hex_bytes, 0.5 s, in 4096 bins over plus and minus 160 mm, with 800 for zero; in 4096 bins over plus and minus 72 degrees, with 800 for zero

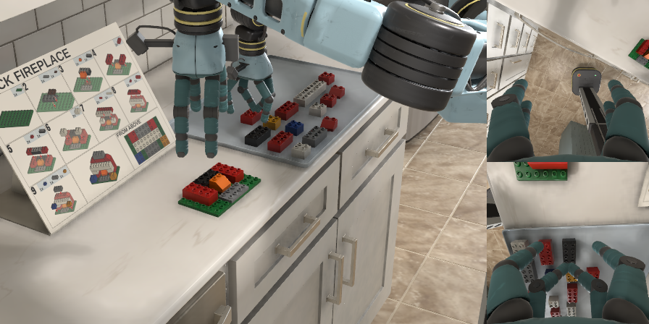R 9 718 1540, -1 100 0, -85 0 53, 69, tips 19 -42 131, 19 43 131, -19 5 130, -19 -4 130. L -60 452 925, 0 100 0, 8 0 100, 112, tips 19 66 131, 19 -66 131, -19 -66 131, -19 66 131. Base. Camera 1726, -1 48 88, 100 1 0

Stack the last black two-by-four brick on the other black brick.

74882C9A48068057FF604800800800800800800800800800800800800806800802800800800000800800800800800800800800800800800800800800800
